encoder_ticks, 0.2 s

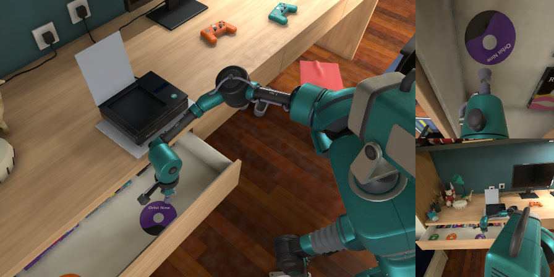R joints 109 41 -106 73 -88 60 -28, 514 -183 72, 5 10 -99, 87 -50 0, 40. Torso joints 350. Camera 438 323 1026, -5 -61 -79, -100 6 2
3292,2512,844,2877,1048,2733,1728,40,350

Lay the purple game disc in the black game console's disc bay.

3279,2487,836,2848,1040,2736,1731,40,350
